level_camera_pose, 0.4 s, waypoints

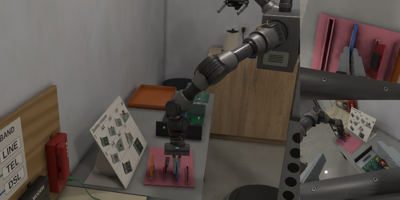R 427 226 1957, -59 50 -64, -73 1 68, 110. L 128 854 1370, -2 94 -34, -100 1 8, 5. Base. Camera 893, 0 35 94, 100 -1 0
R607556739441550436427501568110 L532714593498594466400501508005 B500500500

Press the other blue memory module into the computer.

R607556740 L532709593498594466400501508000
